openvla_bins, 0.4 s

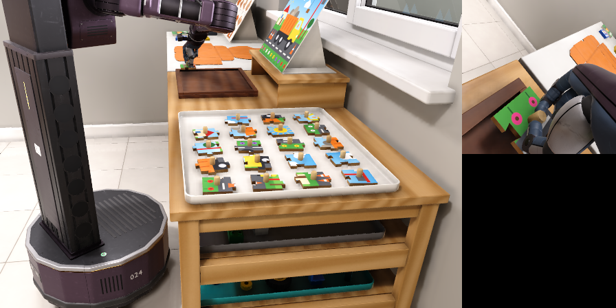R -169 -351 1598, -5 89 46, -41 -44 80, 3, tips 14 27 90, 15 47 92, 5 38 54, -9 35 48, -18 35 44. Base. Camera 1161, 2 -90 -43

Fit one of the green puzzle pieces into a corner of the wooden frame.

128 129 129 128 129 129 0 128 128 128 128 128 128 128 128 128 128 128 128 128 128 128 128 128 128
